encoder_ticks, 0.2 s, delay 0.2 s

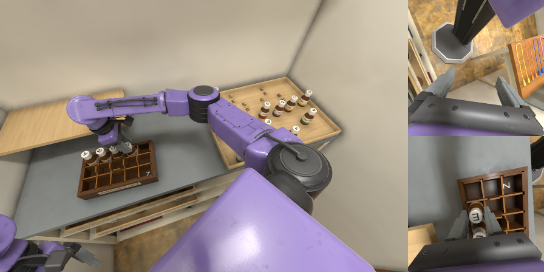R joints 79 15 98 71 -57 -127 39, 549 -64 100, -8 -16 -98, -88 47 0, 37. L joints 167 0 10 139 22 -68 66, 239 200 165, -50 1 -86, -54 77 32, 94. Torso joints 735. Base. Head -44 55. Camera 102 -50 640, 41 -40 -82, -69 -72 0
2951,2216,3162,2860,1395,602,2489,37,3947,2048,2162,3628,2296,1273,2797,94,735,0,0,2048,1548,2676

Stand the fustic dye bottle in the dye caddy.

3047,2359,3147,3034,1558,527,2605,37,3945,2047,2163,3628,2296,1275,2798,94,736,0,0,2048,1548,2676
